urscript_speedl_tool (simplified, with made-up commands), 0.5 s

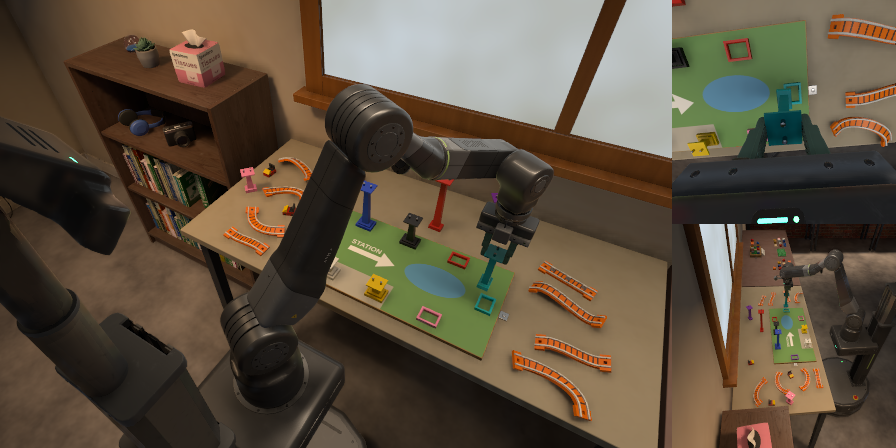R 348 717 633, -1 100 0, 84 1 -54, 40. Base. Camera 1706, -2 70 72, 100 2 0

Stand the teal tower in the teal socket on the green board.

speedl(in_tool([-0.015, 0.036, 0.075, -0.01, 0.00, -0.05]), a=5)
rq_move(185)
set_base([0.000, 0.000, 0.000])
